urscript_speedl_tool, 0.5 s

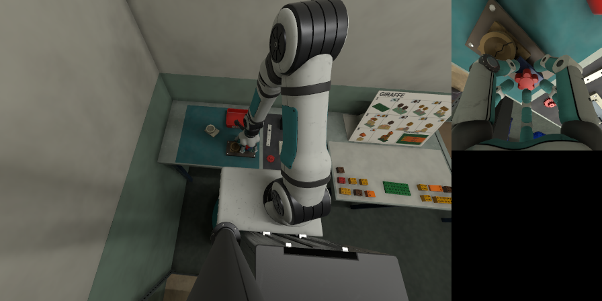R 117 844 368, 0 100 0, 97 0 -26, 47, tips 0 -31 147, 30 -10 146, 19 25 147, -18 25 147, -30 -10 146. Base. Camera 1689, 0 93 37, 100 0 0

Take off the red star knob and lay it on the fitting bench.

speedl(in_tool([0.000, -0.001, -0.001, 0.00, -0.01, 0.01]), a=5)
rq_move(200)
set_thumb([0.000, 0.012, 0.001])
set_index([-0.012, 0.004, 0.000])
set_middle([-0.011, -0.012, 0.001])
set_ring([0.010, -0.012, 0.000])
set_little([0.011, 0.004, 0.000])
set_base([0.000, 0.000, 0.000])
